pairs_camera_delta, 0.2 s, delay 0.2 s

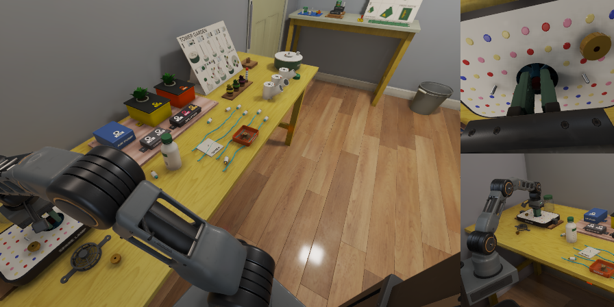R -504 184 582, 0 72 70, -50 60 -62, 13. Base. Camera 587, 0 -72 -69

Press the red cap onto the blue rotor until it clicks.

position x=+0 y=+0 z=+0 rotation rx=-0.1 ry=+0.0 rz=+0.0 grip=+17 | base forward=+0 left=+0 turn_left=+0.0
